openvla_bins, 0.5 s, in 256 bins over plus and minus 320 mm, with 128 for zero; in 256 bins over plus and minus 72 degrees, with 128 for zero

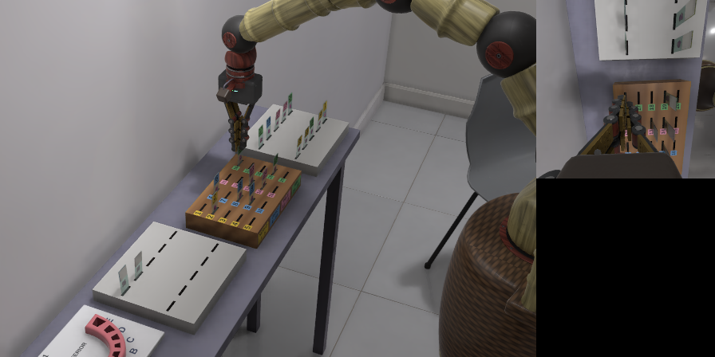R -66 -88 1839, -2 82 57, 92 24 -31, 0. Base. Camera 1083, 3 -82 -57

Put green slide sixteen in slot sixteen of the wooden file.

128 130 129 128 128 128 0 128 128 128
